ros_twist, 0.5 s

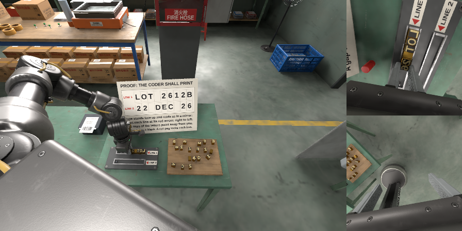R 441 -317 396, 0 0 -100, 0 -100 0, 110. L 339 408 28, 0 0 -100, -90 -45 0, 19. Base. Head 28 50. Camera 118 36 743, 57 30 -77, 47 -88 0

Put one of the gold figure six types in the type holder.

right_twist: {linear: {x: 0.000, y: 0.000, z: 0.000}, angular: {x: 0.00, y: 0.00, z: 0.00}}
right_gripper: {position: 0.110}
left_twist: {linear: {x: 0.000, y: 0.000, z: 0.000}, angular: {x: 0.00, y: 0.00, z: 0.00}}
left_gripper: {position: 0.031}
cmd_vel: {linear: {x: 0.000, y: 0.000}, angular: {z: 0.000}}
head: {pan: 0.00, tilt: 0.00}
